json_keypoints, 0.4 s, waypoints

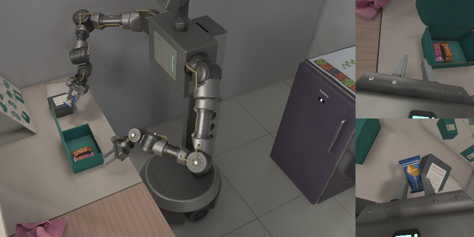R 542 -317 136, 45 -10 -89, 56 -74 37, 34. L 538 154 110, 73 -23 -64, -30 -95 0, 36. Base. Camera 854 1274 1457, -39 -61 -69, -86 51 3
{"right": {"points": [487.9, -305.3, 242.7, 526.9, -297.3, 126.3, 556.9, -337.4, 146.1]}, "left": {"points": [450.4, 181.6, 186.7, 529.8, 127.3, 109.7, 546.6, 180.3, 109.8]}, "base": [0.0, 0.0, 0.000]}

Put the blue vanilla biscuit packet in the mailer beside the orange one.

{"right": {"points": [522.4, -162.2, 243.6, 562.8, -142.8, 129.3, 572.3, -193.9, 136.0]}, "left": {"points": [450.3, 181.7, 186.6, 529.7, 127.4, 109.7, 546.5, 180.4, 109.7]}}
